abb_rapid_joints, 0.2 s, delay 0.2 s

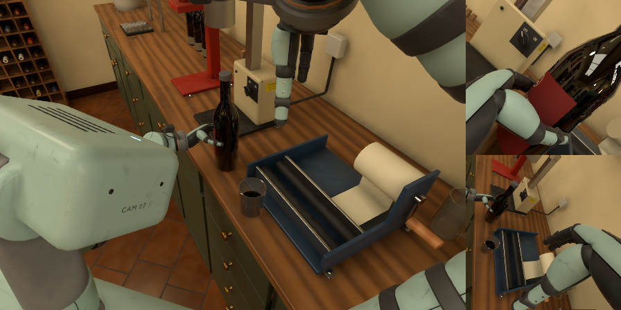R joints 165 78 -80 101 -116 144 -173, 292 -179 477, 0 0 -100, 100 0 0, 81, tips 13 -10 103, 18 89 104, 3 90 105. L joints 51 12 -2 71 101 -56 43, 655 21 101, -8 -100 0, -100 8 0, 65, tips 13 -3 105, 18 -82 106, 3 -79 105. Torso joints 204. Camera -10 -206 646, 72 22 -66, 29 -96 -1
T_ROB_R: MoveAbsJ [165.4,77.8,-79.8,101.3,-116.2,143.6,-172.6], vmax, fine, tool0;
T_ROB_R: g_MoveTo 80.6;
T_ROB_R: Set_thumb [12.6,-10.3,103.3];
T_ROB_R: Set_index [17.8,89.0,104.3];
T_ROB_R: Set_middle [3.4,89.6,105.3];
T_ROB_L: MoveAbsJ [51.4,12.3,-1.9,71.1,100.9,-56.2,42.6], vmax, fine, tool0;
T_ROB_L: g_MoveTo 65.0;
T_ROB_L: Set_thumb [13.2,-3.0,104.7];
T_ROB_L: Set_index [17.5,-82.0,106.0];
T_ROB_L: Set_middle [3.3,-79.2,105.2];
Set_torso [203.8];

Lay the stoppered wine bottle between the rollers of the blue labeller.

T_ROB_R: MoveAbsJ [165.5,77.9,-79.7,101.4,-116.2,143.8,-172.6], vmax, fine, tool0;
T_ROB_L: MoveAbsJ [52.4,13.6,-2.8,73.6,99.3,-55.8,47.1], vmax, fine, tool0;
T_ROB_L: g_MoveTo 49.9;
T_ROB_L: Set_thumb [15.0,-36.0,99.5];
T_ROB_L: Set_index [16.8,-64.8,108.6];
T_ROB_L: Set_middle [3.5,-68.5,104.3];
